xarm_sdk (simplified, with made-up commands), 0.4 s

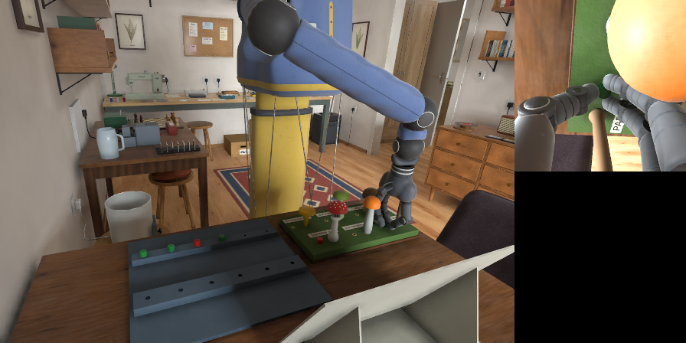R 678 -8 802, -12 9 -99, -99 -12 11, 3, tips 0 -13 176, 15 13 178, -15 14 179. Base. Camera 1310 -721 1293, -86 35 -36, 37 93 3
arm.set_servo_cartesian([678.1, -8.4, 802.4, 173.7, 5.8, -83.5])
arm.set_gripper_position(19)
arm.move_thumb(0.0, -12.8, 176.5)
arm.move_index(15.2, 12.7, 177.6)
arm.move_middle(-15.2, 13.6, 178.6)
base.move(0.0, 0.0, 0.0)

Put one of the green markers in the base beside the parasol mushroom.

arm.set_servo_cartesian([678.3, -8.6, 802.4, 173.7, 5.8, -83.5])
arm.set_gripper_position(66)
arm.move_thumb(0.0, -17.4, 176.6)
arm.move_index(15.2, 17.5, 177.9)
arm.move_middle(-15.2, 18.7, 178.9)
